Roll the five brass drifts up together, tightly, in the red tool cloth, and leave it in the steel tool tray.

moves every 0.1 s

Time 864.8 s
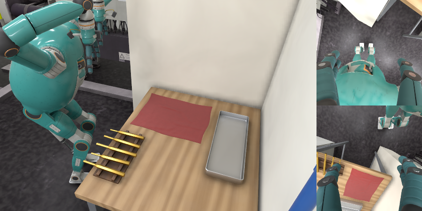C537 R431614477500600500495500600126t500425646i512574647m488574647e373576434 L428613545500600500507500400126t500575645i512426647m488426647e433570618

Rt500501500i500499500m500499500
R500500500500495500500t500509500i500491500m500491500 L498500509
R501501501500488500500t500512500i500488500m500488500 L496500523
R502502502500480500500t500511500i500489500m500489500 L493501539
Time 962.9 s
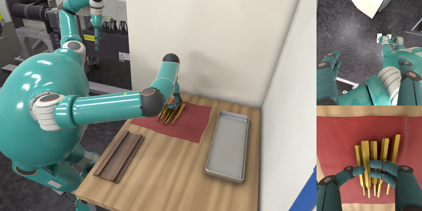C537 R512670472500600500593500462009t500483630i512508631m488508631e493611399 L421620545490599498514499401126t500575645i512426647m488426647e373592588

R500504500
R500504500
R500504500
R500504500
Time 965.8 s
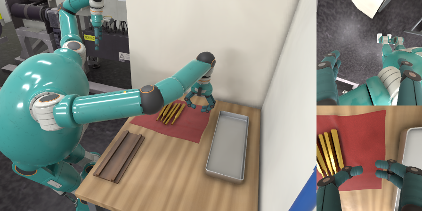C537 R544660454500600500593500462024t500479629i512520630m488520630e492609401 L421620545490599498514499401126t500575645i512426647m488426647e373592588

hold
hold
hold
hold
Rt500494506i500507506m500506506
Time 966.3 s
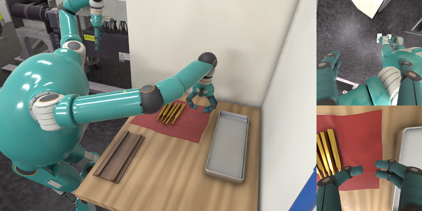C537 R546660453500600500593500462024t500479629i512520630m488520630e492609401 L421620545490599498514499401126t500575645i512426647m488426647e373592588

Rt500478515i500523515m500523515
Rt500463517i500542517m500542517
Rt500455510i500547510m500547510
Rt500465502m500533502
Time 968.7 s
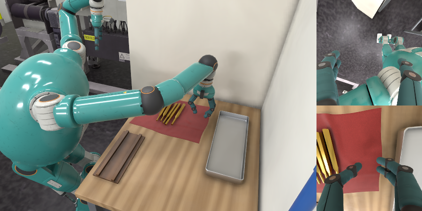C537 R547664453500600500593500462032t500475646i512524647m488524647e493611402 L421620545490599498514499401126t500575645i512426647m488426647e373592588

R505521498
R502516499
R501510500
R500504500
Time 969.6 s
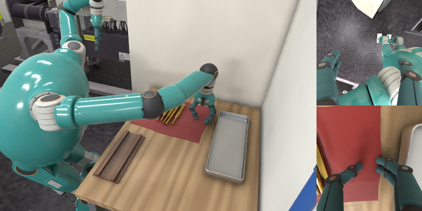C537 R549671452500600500593500462028t500477645i512522647m488521647e493615402 L421620545490599498514499401126t500575645i512426647m488426647e373592588

R500503500m500495500
R498504500t500505500i500495500m500495500
R497504501t500505500i500495500m500495500
R497503501t500505500i500495500m500495500
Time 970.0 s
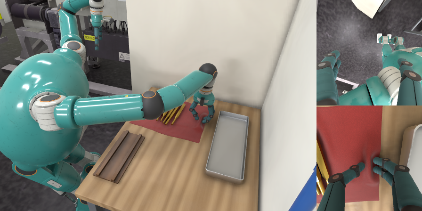C537 R548671453501600500593499462016t500482645i512516646m488515646e493615401 L421620545490599498514499401126t500575645i512426647m488426647e373592588

R497504501t500505500i500495500m500495500
R498504501t500505500i500495500m500496500
R497504501t500505500i500496500m500496500
R497503501t500505500i500496500m500496500
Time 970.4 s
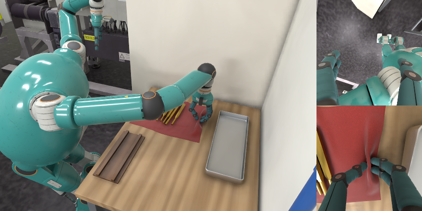C537 R547671453500600500593500462006t500488645i512511646m488511646e493615400 L421620545490599498514499401126t500575645i512426647m488426647e373592588

R498504501t500504500i500496500m500496500
R497504501t500504500i500496500m500496500
R497504501t500505500i500496500m500496500
Ri500496500m500495500
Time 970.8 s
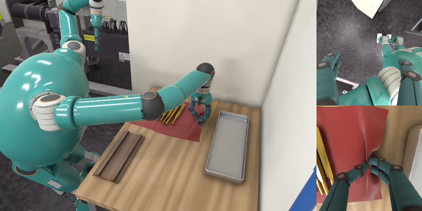C537 R546671454501600500593499462000t500491646i512507647m488509647e493615400 L421620545490599498514499401126t500575645i512426647m488426647e373592588

R499504500t500505500i500495500m500499500
Rt500500499i500495500m500500499
Rt500500499i500494499m500500499
R500504500t500506497i500496498m500495498
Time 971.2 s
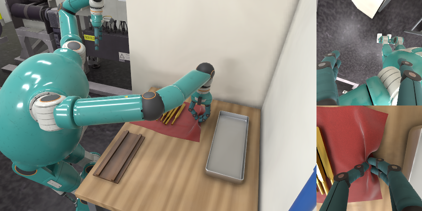C537 R546671454501600500593499462000t500491646i512504647m488510647e493615400 L421620545490599498514499401126t500575645i512426647m488426647e373592588

Rt500516493i500490495m500488496
Rt500524488i500484491m500482492
Rt500525486i500481490m500481491
Rm500484492
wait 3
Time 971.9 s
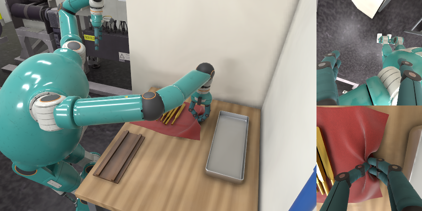C537 R545671454500600500593500462000t500493645i512505646m488505645e493615400 L421620545490599498514499401126t500575645i512426647m488426647e373592588

R495492501
R488481504
R479477509
R471480512
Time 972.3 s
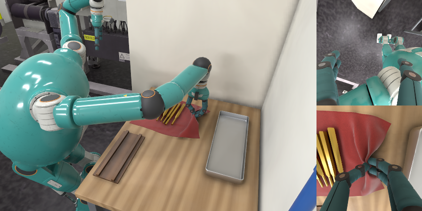C537 R542666455500600500593500462000t500494645i512505646m488505645e493611398 L421620545490599498514499401126t500575645i512426647m488426647e373592588

R467486513
R465491514
R465494515
R466495515
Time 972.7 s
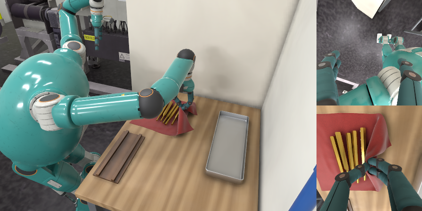C537 R525660462501600500593499462000t500494645i512505646m488505645e492608394 L421620545490599498514499401126t500575645i512426647m488426647e373592588

R467498514
R470501512
R473504511
R474505511
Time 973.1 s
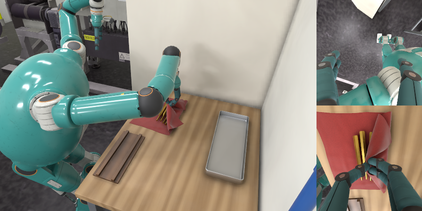C537 R513660467501600500593499462000t500494645i512505646m488505645e492607395 L421620545490599498514499401126t500575645i512426647m488426647e373592588

R475506510
R476506510
R479508509
R482511507
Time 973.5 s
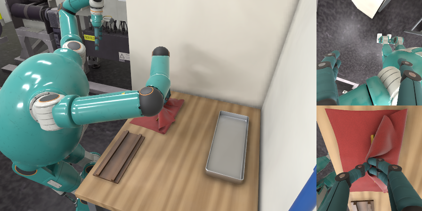C537 R501663472500600500593500462000t500494645i512505646m488505645e492608397 L421620545490599498514499401126t500575645i512426647m488426647e373592588

R487513505e501503505
R492514504e501504504
R497512501e501506502
R501510500e500503498
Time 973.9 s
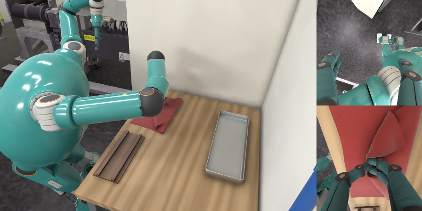C537 R497668473500600500593500462000t500494645i512505646m488505645e493610398 L421619545490599498514499401126t500575645i512426647m488426647e374592588

R501507499e500501500
Re500501499
hold
hold
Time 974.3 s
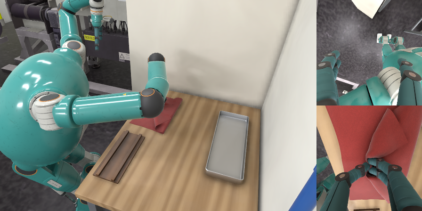C537 R497670473500600500593500462000t500494645i512505646m488505645e493611398 L421620545490599498514499401126t500575645i512426647m488426647e373592588

hold
R506500498
R513500495
R515500494
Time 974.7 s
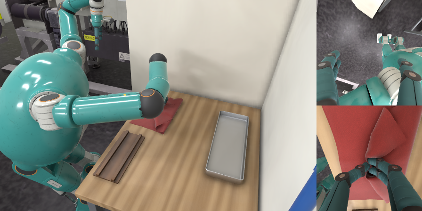C537 R499670472500600500593500463000t500494645i512505646m488505645e493611397 L421620545490599498514499401126t500575645i512426647m488426647e373592588

R516501493
R516502493
R517502493
R516502493
